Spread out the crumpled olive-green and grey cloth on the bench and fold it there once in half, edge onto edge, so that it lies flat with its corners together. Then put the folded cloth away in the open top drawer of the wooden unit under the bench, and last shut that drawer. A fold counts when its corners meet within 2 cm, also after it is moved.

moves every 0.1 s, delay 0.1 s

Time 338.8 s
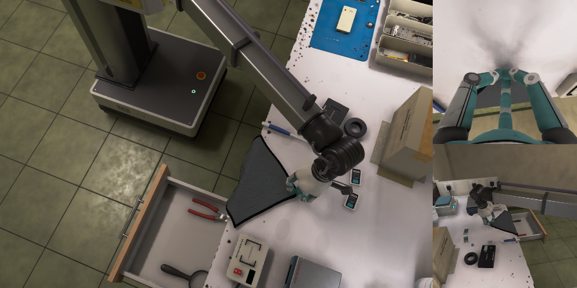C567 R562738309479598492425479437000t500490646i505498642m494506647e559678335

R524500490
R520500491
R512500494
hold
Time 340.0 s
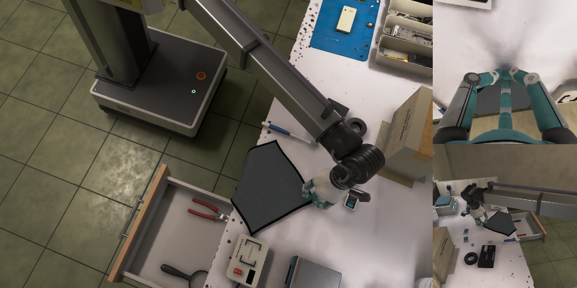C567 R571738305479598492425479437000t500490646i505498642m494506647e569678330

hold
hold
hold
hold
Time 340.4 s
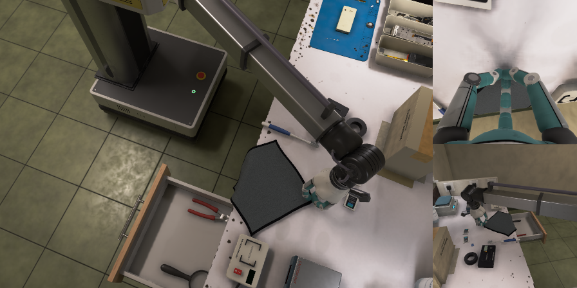C567 R571738305479598492425479437000t500490646i505498642m494506647e569678330

hold
hold
hold
hold
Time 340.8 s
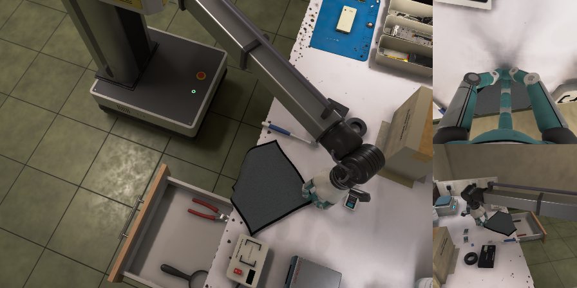C567 R571738305479598492425479437000t500490646i505498642m494506647e569678330

hold
hold
hold
hold
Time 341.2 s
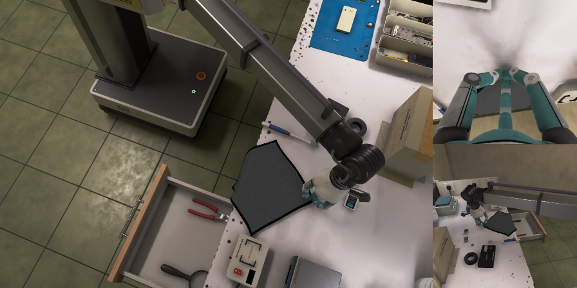C567 R571738305479598492425479437000t500490646i505498642m494506647e569678330

hold
hold
R506500500501499500500
R513500500501497500500
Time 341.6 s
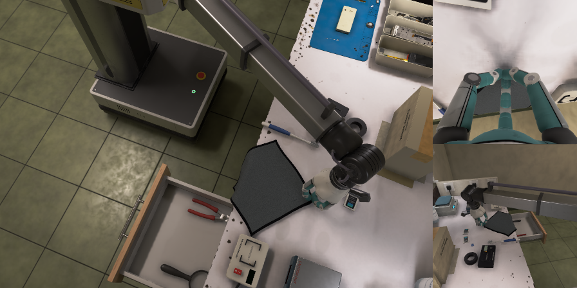C567 R571738305479598492425479437000t500490646i505498642m494506647e569678330

R521500501501495500500
R525500503501493500500
R526500506502491500500
R525500508503490500500
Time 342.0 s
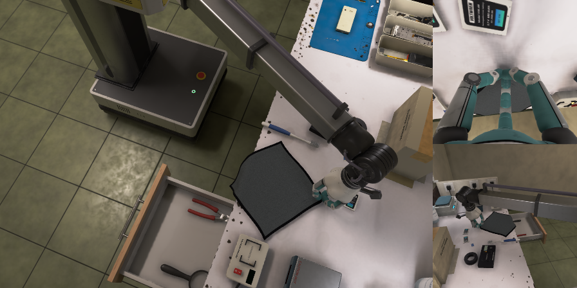C567 R580738306480598493430480431000t500490646i505498642m494506647e576678330

R519500508503491500500
R514500506502493499500
R507500504
hold
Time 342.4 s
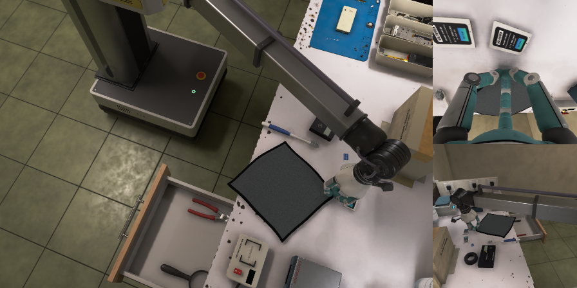C567 R587738308481598493438483423000t500490646i505498642m494506647e583678332

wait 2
Ri474489479
Rt500515489i483494487m523484479
Rt500493498i506507500m498499494
Rt500473501i525518504m475512499
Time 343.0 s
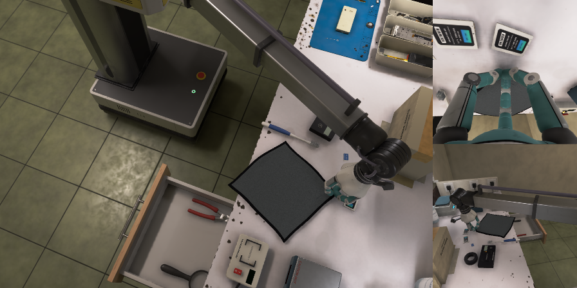C567 R587738309481598494438483423001t500489645i505497642m494506647e583678332

Rt500473502i528520506m470515500
Rt500477502i528520504m472515502
Rt500490500i514511501m487507500
Ri506505500m496502500
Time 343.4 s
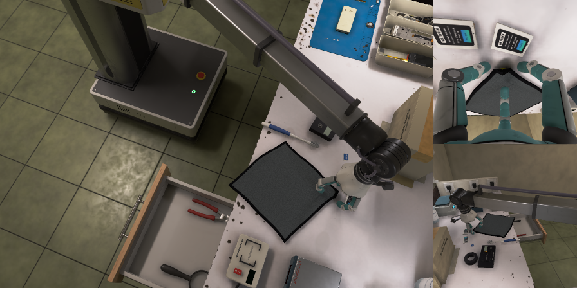C567 R587738309481598494438483423061t500462646i533518646m466520646e583678332

Rt500497500i501501500
R501498500497499504500t500497501
R502495500494499510500t500497501
R503490500491500516500
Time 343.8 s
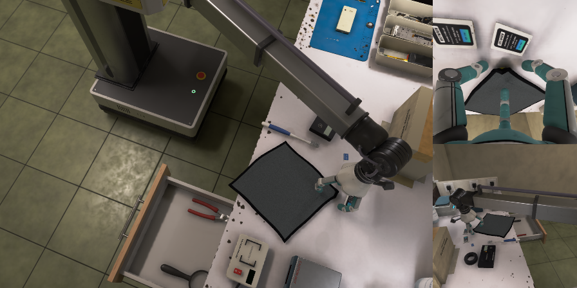C567 R587737309476597490440477423067t500458647i536521646m464521646e586678334

R503484501489500519500
R499480501488500520500t500501500
R492478501490500519500
R477481501495500517500
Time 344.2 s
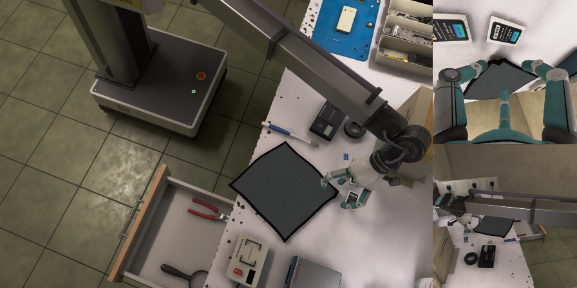C567 R586730308452584476449451429068t500458647i536521646m464521646e598678341

R463485502500501514500
R460489502502502510500
R469493501502502507500
R483495501
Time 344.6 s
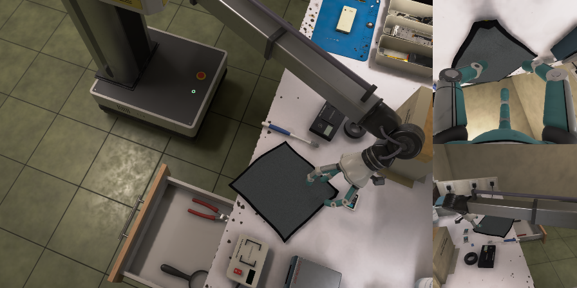C567 R573725309440577477456445429067t500458647i536521646m464521646e594678341

R493498500
hold
hold
hold
R495502501503492500500t500497499i502501500m498502500
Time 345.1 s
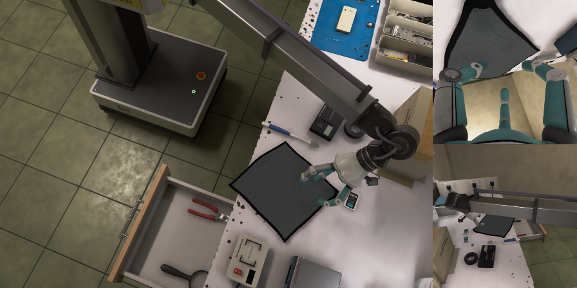C567 R570724309439576478457444429067t500458647i536521646m464521646e591678341

R488504501507484500500t500497499i503502500m497502500
R480506501510475500500t500497500
R477507501511469500500
R476507502512466500500
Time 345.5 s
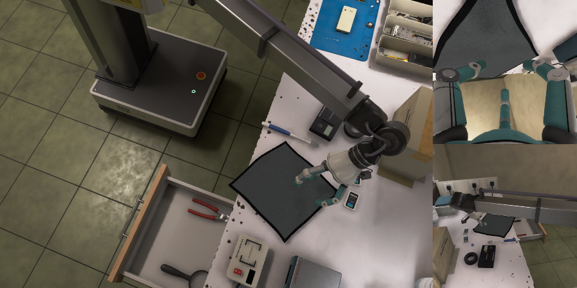C567 R565726309445578471476452415073t500455646i538522646m462522646e580678347

R475506501512466501500
R475506500511465502500
R476506501510466503500
R480505501508472503500
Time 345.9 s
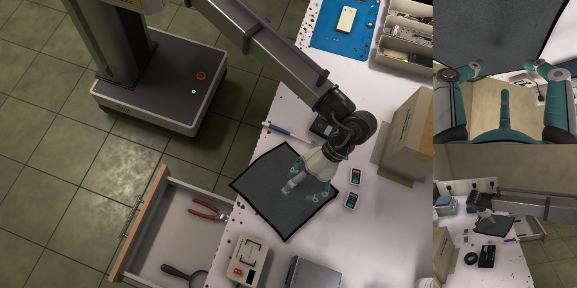C567 R557729309458582462515465407074t500455647i539522646m461523646e566678352

R487504500506481502500
R494506500505490498500
R497508499507496495500
R498511498509499493500
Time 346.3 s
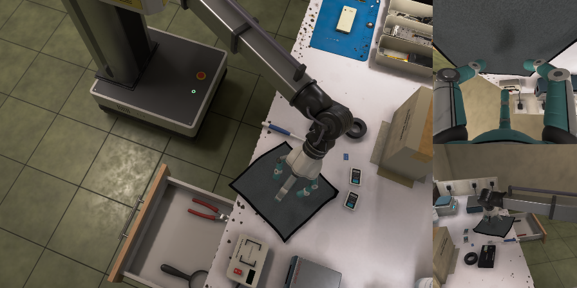C567 R551731309468586459542474413074t500455647i539522646m461523646e555678354

R498512497511500492500
R498512497512501491500
R498510497512500490500
R499507498510500492500
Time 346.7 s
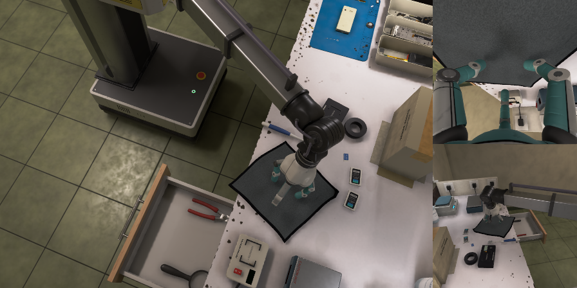C567 R550736308478593472540482410074t500455647i539523646m461523646e550678347

R498504498507499495500
R501503498504495497500
R503501496502490499500
R505501494500485500500
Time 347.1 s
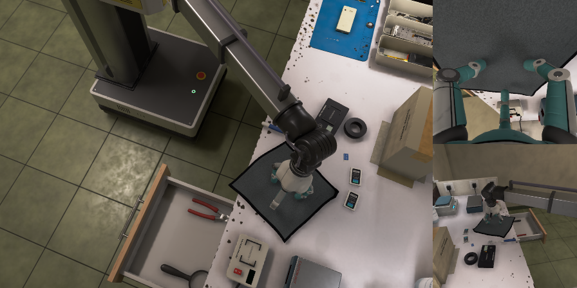C567 R550738308487597482542489410074t500455647i539523646m461523646e545678340

R507500492500482500500
R507500492500480500500
R508500491500479500500
R508500492500479500500i502500501
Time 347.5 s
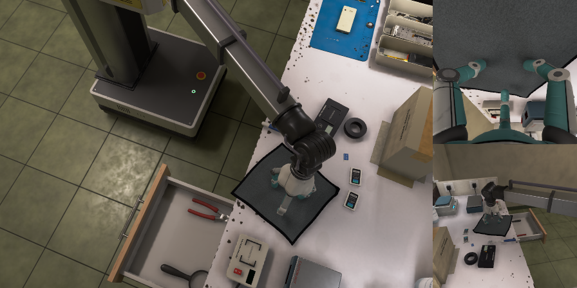C567 R553738305491598480562489422074t500455647i538523646m461523646e545678339

R507500492500480500500t500501500
R506500494499483500500
R505500495499488500500
R502500498500494500500
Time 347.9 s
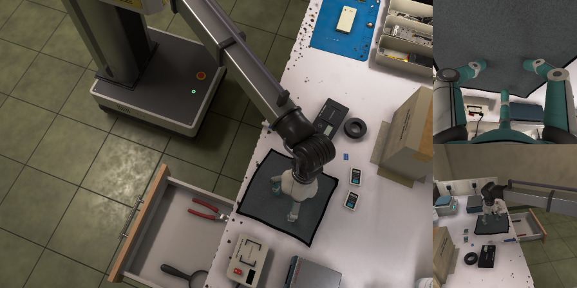C567 R556738302497597478581489442073t500455647i538522647m461523646e544678337

R501500499i502501500
Ri502501500
Ri503501500
hold
R500498501496500500500
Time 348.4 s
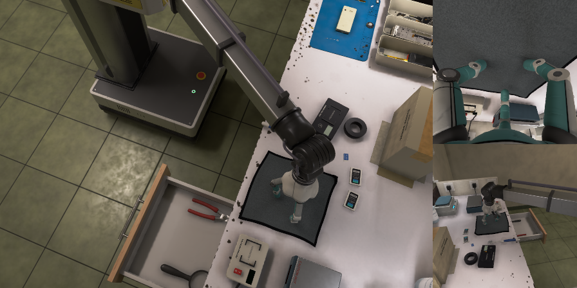C567 R556738301498598478584489446074t500455647i539522647m461523646e544678336

R500494502489500501500
R500489504482501501500t500499500
R499482505477501501500i500500501
R488481498479502501500t500504500i497498500m503498500
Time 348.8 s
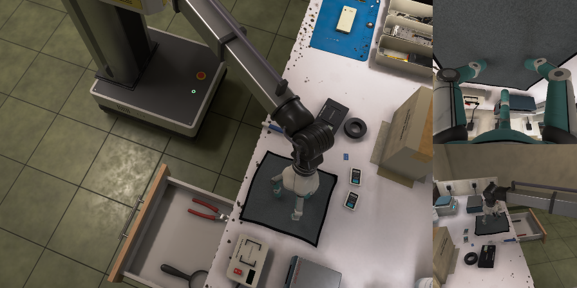C567 R556734302497591458584479449075t500455647i541523647m461523646e544678349

R473487487487505501500t500507500i493497500m506497501
R458495475495508501500t500510500i491495499m508495500
R451499469499509500500t500511500i490495500m509494500
R454501472501508500500t500511500i490494500m510494500
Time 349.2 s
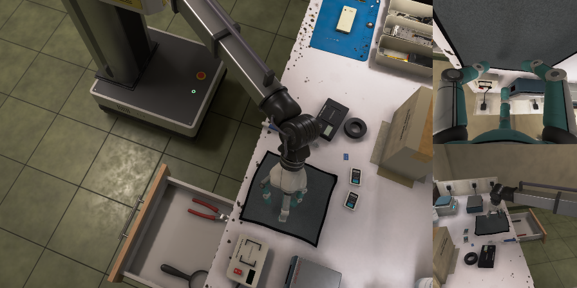C567 R542730293492585448579474445056t500465647i532519647m469518647e534678347

R463501478501507500500t500510500i490494500m510494500
R478501487t500505500i495497500m504498500
R490500494500502500500t500503500i495497500m504498500
Rt500503499i496498499m504498499
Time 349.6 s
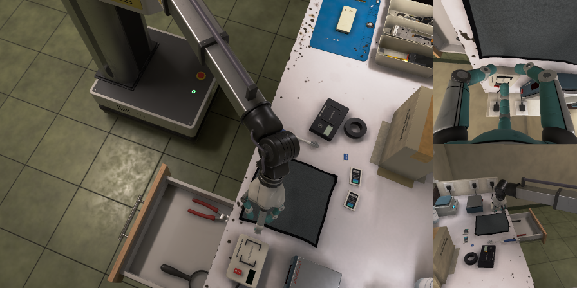C567 R531731287489586450576474440038t500474647i524514647m476513647e527678341

Rt500509497i490494496m511494496
Rt500501500i498499500m501499500
R500500501500501500500t500498501i502501501m498501501
R497502507502505497500
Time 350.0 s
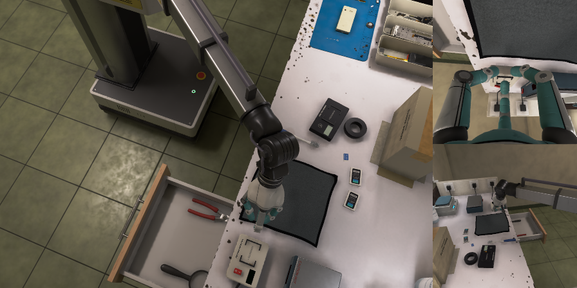C567 R531731287489586450575474439026t500479645i518510645m482510645e526678340

R493505513504508494500
R492509513508509493500
R494511509512507494500
R498512503514504495500
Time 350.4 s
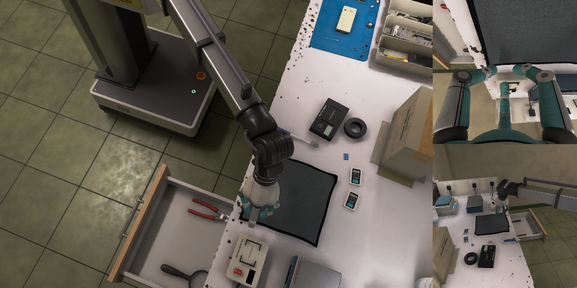C567 R529733291491590457566474430033t500476646i521512646m479512646e524678341

R499511500516501496500
R500510498516500496500
R499508498516500496500
R500506499516500496500
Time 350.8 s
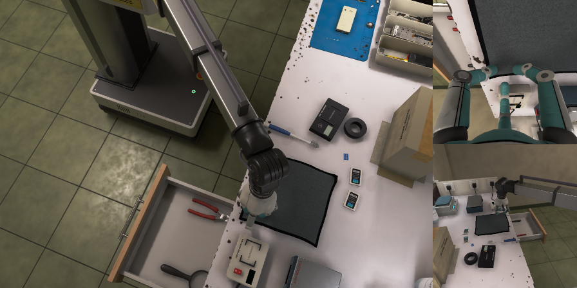C567 R528738292495597478564486424033t500476646i521512646m479512646e521678330

R500504499516500497500
R500503498513500497500
R500501499509500498500t500498501
R500501500505500499500t500497501
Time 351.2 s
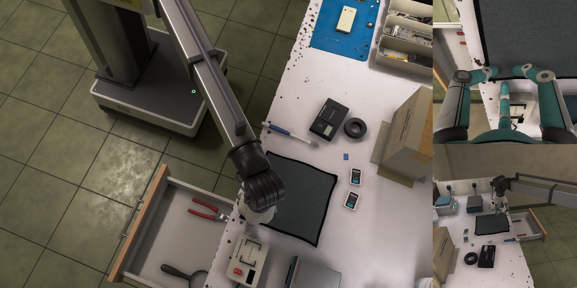C567 R528739292500600497563498423032t500477646i521513646m479512646e520678318

hold
R500500500
Rt500497501i502499501
hold
Rt500502501i499498501m503499500
Rt500503501i497498501m504498500
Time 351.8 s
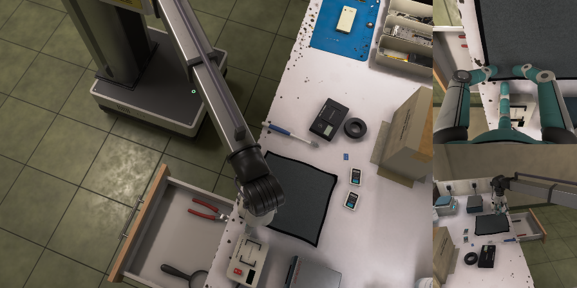C567 R529739292500600501563500423032t500476646i520512646m479512646e519678315

Rt500504500
Rt500505500i496497500m504498500
Rt500505500i496497500m504498500
Rt500504500m504498500
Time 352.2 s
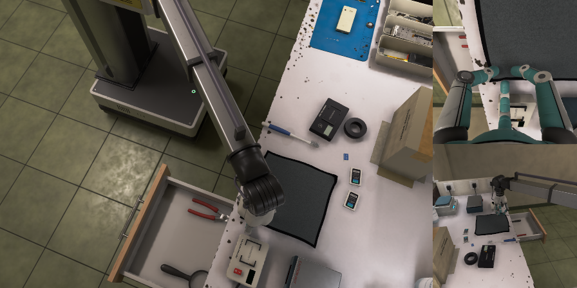C567 R529739292500600501563501423022t500481646i516510646m483510646e519678315

Rt500504500i497498500m504497500
Rt500504500i497498500m504497500
Rt500504501i497498501m504497500
Rt500504501i497498501m505497500
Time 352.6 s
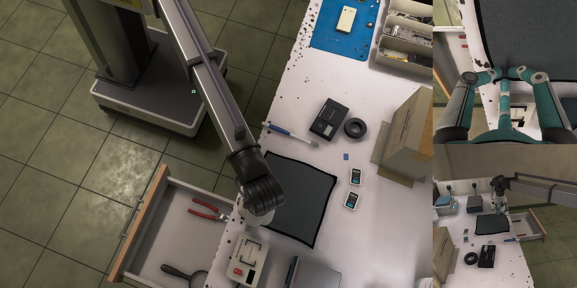C567 R528739292500600501563501423013t500486646i513508646m487507647e519678315

Rt500504501i497498501m505497500
Rt500505500i496497500m505497500
Rt500500499i500499500m506497499
Rm507496498
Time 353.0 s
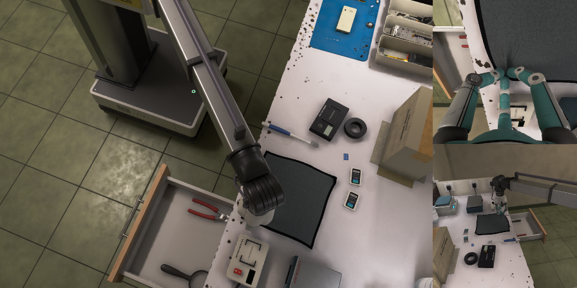C567 R528739292500600501563500423006t500490647i511507647m491505648e519678315

Rm508496498
Rt500504498i494497497m508496495
Rt500515492i481490488m520489485
Rt500523486i471484477m530483473
Rt500525483i468482473m531483470
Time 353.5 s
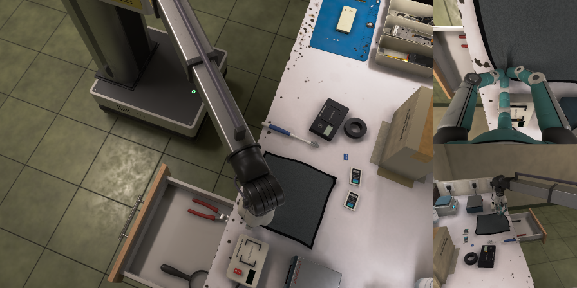C567 R528739292500600500563500423002t500491645i511506646m495502646e519678315

Rt500524484m529483472
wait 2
R501500501494500502500
R501499502488500504500
R501496504482500507500
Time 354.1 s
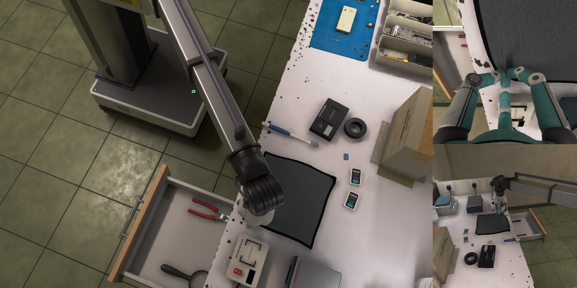C567 R528739292499600498563499423000t500492645i510506646m498502645e520678317

R502492504479500509500
R503487507477500509500
R504483509476500509500
R505479511476501508500
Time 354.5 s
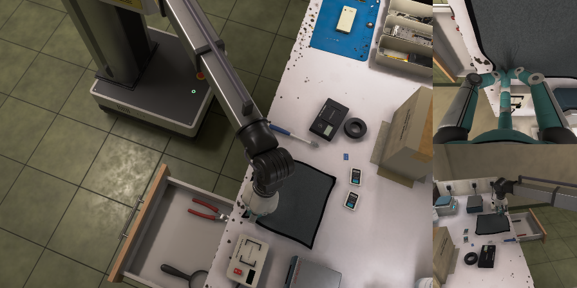C567 R529737293489595472564485425000t500493645i508507645m498503645e525678333

R506475513476501508500i472481475
R508472516476502508500
R509468518476502507500
R511466519477502507500
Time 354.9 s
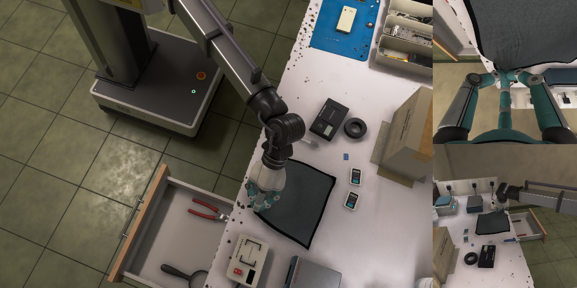C567 R531727298479579443566468432000t500493645i507507645m498502645e531678354

R511467522479502506500
R511477532485503503500
R509490541493503499500
R509504544501503496500
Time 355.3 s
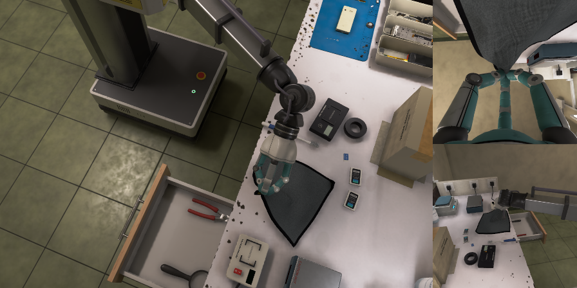C567 R535714307472559424566455440000t500493645i507507645m498502645e537678373

R510515540507502494500
R513525531514502492500
R514531523519502490500
R513528515518502491500
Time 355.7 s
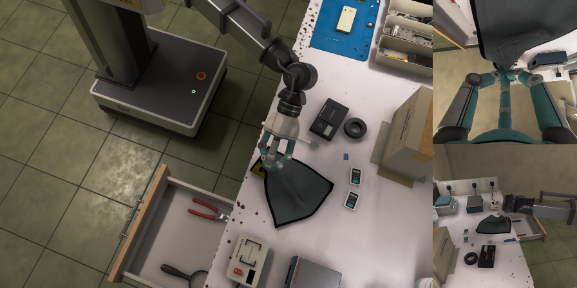C567 R539719323474566430561455435000t500493645i507507645m498502645e539678385

R509519510513501494500
R504509505507501497500
R501504502
hold
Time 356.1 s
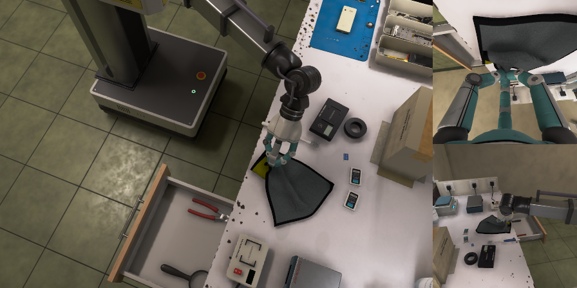C567 R543727328479580444556463426000t500493645i506507645m498502645e540678382

R500500500
hold
R497497497498500501500
R492493493494500502500
R486487487491500503500
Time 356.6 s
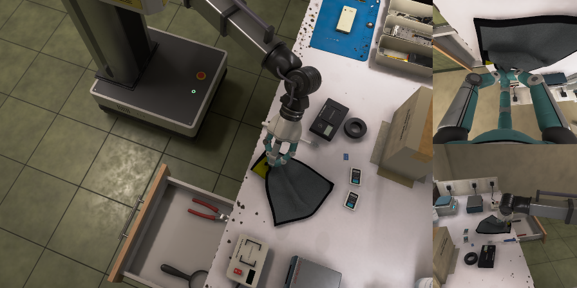C567 R543727328479580444556463426000t500493645i506507645m498502645e540678382

R482482483488500504500
R479486479491500504500
R479498476499500501500
R481507477505500498500
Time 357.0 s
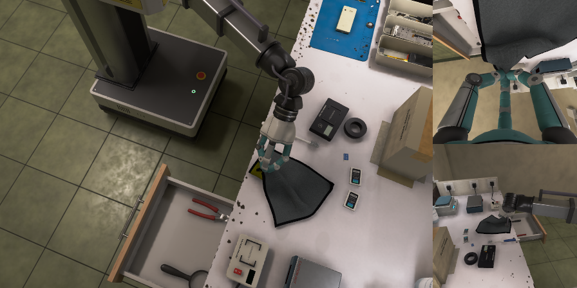C567 R535721320475571434558456431000t500493645i506507645m498502645e534678379

R485510481506500497500
R490507489505500498500
hold
hold
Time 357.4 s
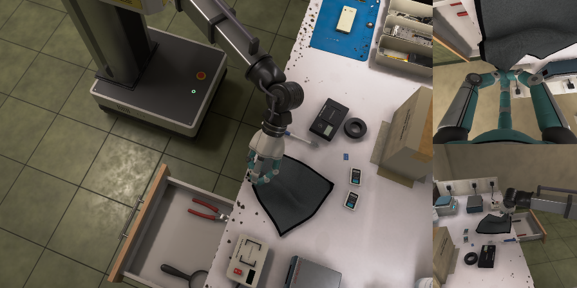C567 R530725314477576439556459428000t500493645i506507645m498502645e530678372

hold
hold
R505498507498500500500
R511496516497500501500
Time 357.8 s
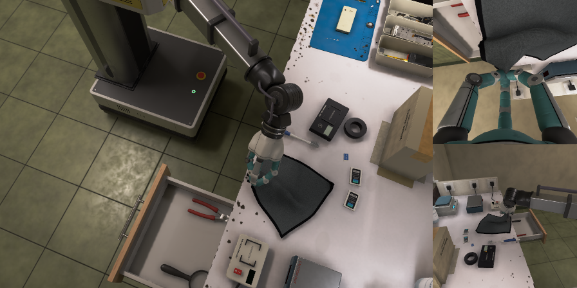C567 R530725313477576440556460428000t500493645i506507645m498502645e530678371

R516496525
R518498528
R518506529504500498500
R518512528509500496500
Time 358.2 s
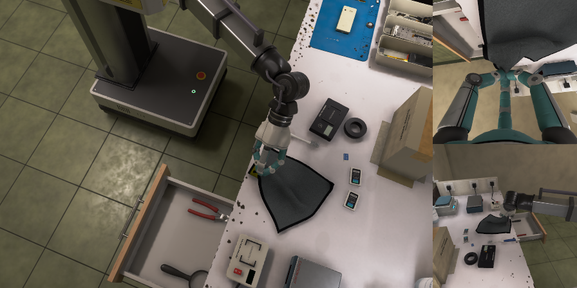C567 R535724322477574437557458429000t500493645i506507645m498502645e534678380

R514513522510500496500
R510510515508500497500
R505506508
hold
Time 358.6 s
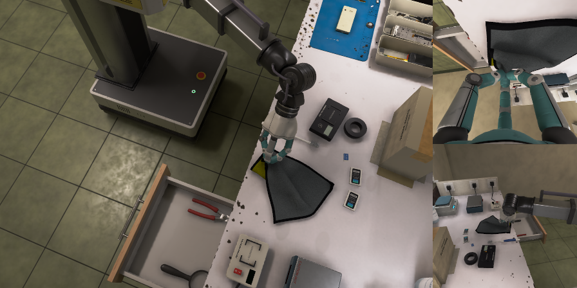C567 R541728331480582446555464425000t500493645i506507645m498502645e537678384

hold
hold
R502503503503500499500
R505507508506500498500
R508510512509500497500
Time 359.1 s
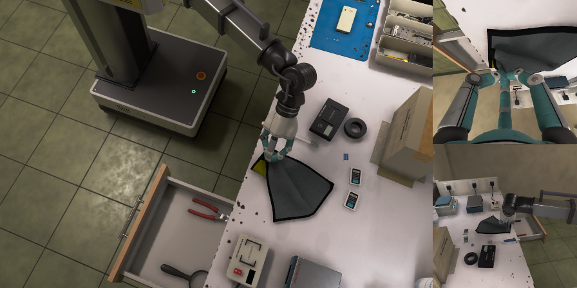C567 R542729333481583448555465424000t500493645i506507645m498502645e537678384

R509511514511499496500
R509511513512499496500
R507510511512500496500
R506508508509500496500
